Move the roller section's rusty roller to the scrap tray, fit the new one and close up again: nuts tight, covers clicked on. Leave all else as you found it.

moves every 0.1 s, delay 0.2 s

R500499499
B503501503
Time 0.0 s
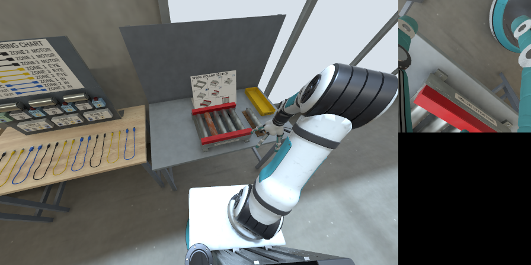C553 R601670362500600500400500493158t500410647i585472647m553573647r447573647l415472647e563540296

B512502511
B524505522
B535507531
B541509537
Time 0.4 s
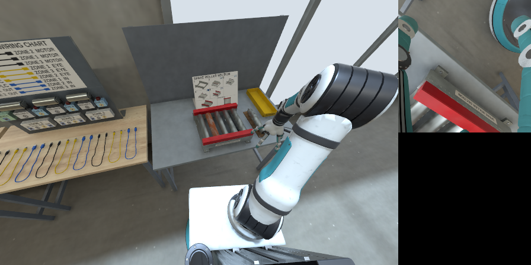C553 R601669363500600500400500493158t500410647i585472647m553573647r447573647l415472647e563540297

B544510540
B543510539
B539509535
B531507529
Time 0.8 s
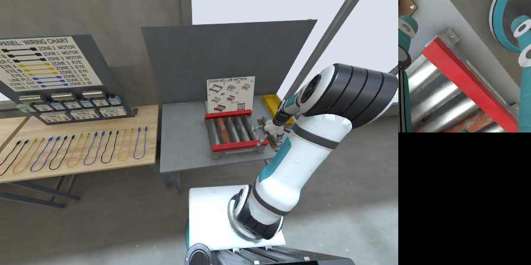C553 R601670362500600500400500493158t500410647i585472647m553573647r447573647l415472647e563540295

B520505519
B508502508
hold
hold
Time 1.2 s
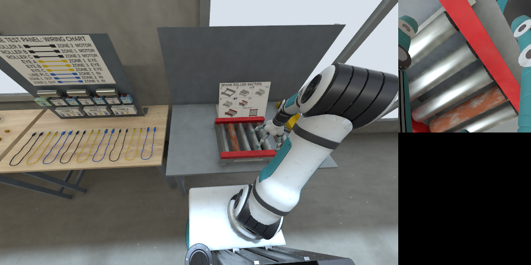C553 R601670361500600499400500493158t500410647i585472647m553573647r447573647l415472647e564539293

hold
hold
hold
hold
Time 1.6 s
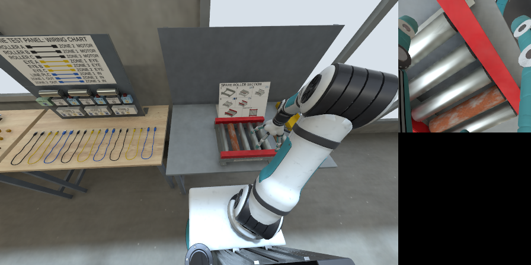C553 R601670362500600500400500493158t500410647i585472647m553573647r447573647l415472647e563540296

hold
hold
R492504495500519500500
R483508492500538500500
R479510490500546500500
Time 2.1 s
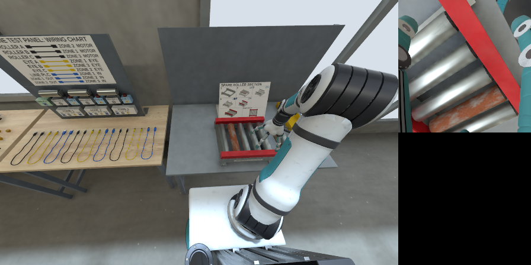C553 R601670362500600500400500493158t500410647i585472647m553573647r447573647l415472647e563540296

R480510491500546500500
R480510490500546500500
R480510490500547500500
R480510490501546500500
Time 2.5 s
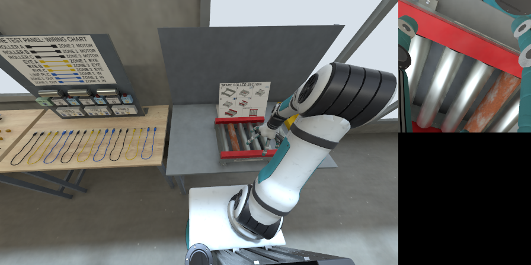C553 R593675358500600499419500559158t500410647i585472647m553573647r447573647l415472647e560539295

R481510491501544500500
R483508492500539500500
R487506493500531501500
R493503496500517501500
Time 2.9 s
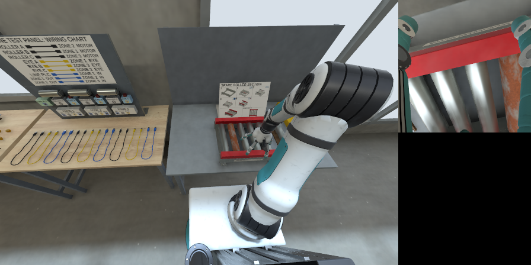C553 R584679354500600500472500596158t500410647i585472647m553573647r447573647l415472647e558538295

R498500498500506500500
hold
hold
hold
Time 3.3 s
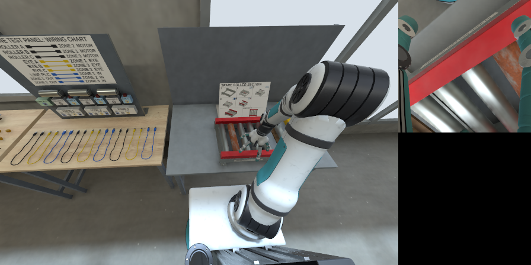C553 R582680353500600500494500600158t500410647i585472647m553573647r447573647l415472647e557538295

hold
R501499499
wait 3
Ri502500499l498500499
Ri509497496l491497496
Ri513496493l487496493
Ri516495490l484495490
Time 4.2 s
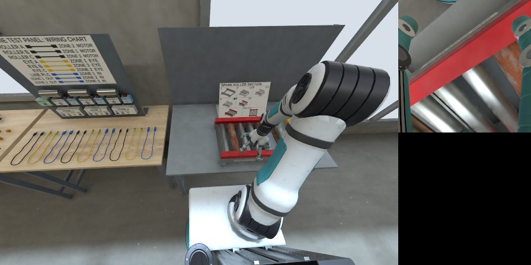C553 R582680353500600500494500600158t500410647i587472646m553573647r447573647l413472646e557538295

Ri513496492l487496492
Ri512496491l488496491
Ri509497493l491497493
Ri507497494l493497494
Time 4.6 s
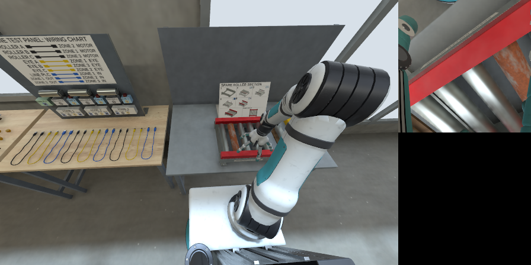C553 R582680353500600500494500600158t500410647i604466636m553573647r447573647l396466636e557538295

hold
Rt500504500i502499498m496495501r504495501l498499498
Rt500511503m487482506r513482506
Rt500529506m487482505r513482505
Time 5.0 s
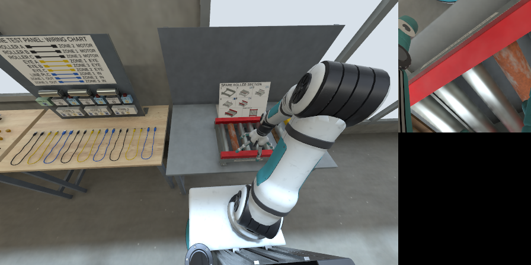C553 R582680353500600500494500600158t500411647i612463629m552571647r448571647l388463629e557538295

Rt500529506m487482504r513482504
Rt500522502m488483501r512483501
Rt500513499m490486500r510486500
Rt500509498m492490499r508490499
